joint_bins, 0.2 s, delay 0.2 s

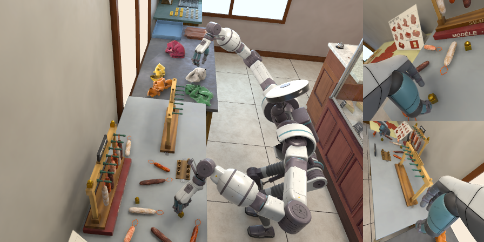R joints -23 107 95 92 115 -90 -19, 657 -454 345, 0 0 -100, 70 72 0, 37, tips 22 29 153, 30 87 155, 6 86 154. L joints 118 81 -71 108 57 -91 73, 705 584 78, 0 -1 -100, -65 -76 1, 25, tips 21 -26 153, 22 -90 155, 9 -54 93. Torso joints 275. Base. Camera 758 1468 1332, 0 -78 -62, -100 -6 8

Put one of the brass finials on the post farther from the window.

128 128 128 128 128 128 128 79 128 128 128 128 128 128 128 128 128 125 129 127 129 126 131 130 55 128 128 128 128 128 128 128 128 128 128 128 128 128
